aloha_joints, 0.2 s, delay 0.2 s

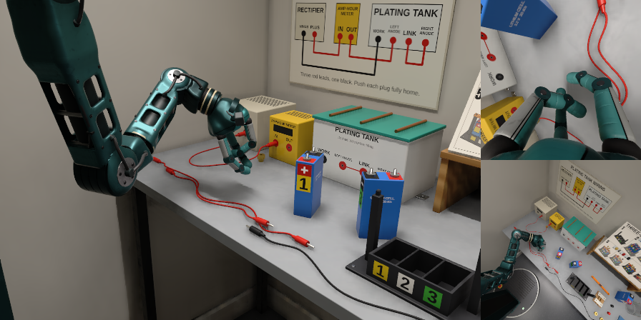R joints -21 9 112 -62 -89 -124, 488 -14 80, 28 -36 -89, -53 71 -45, 30, tips 0 30 107, 17 10 152, -18 10 152. Torso joints 627. Base. Camera -183 -644 437, 67 66 -35, 70 -71 0
[-0.371, 0.153, 1.957, -1.087, -1.558, -2.165, 0.20, 0.000, 0.030, 0.107, 0.017, 0.010, 0.152, -0.018, 0.010, 0.152, 0.627, 0.000, 0.000, 0.000]

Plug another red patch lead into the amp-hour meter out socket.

[-0.300, 0.074, 1.973, -1.272, -1.843, -1.986, 0.20, 0.000, 0.030, 0.107, 0.017, 0.010, 0.152, -0.018, 0.010, 0.152, 0.627, 0.000, 0.000, 0.000]
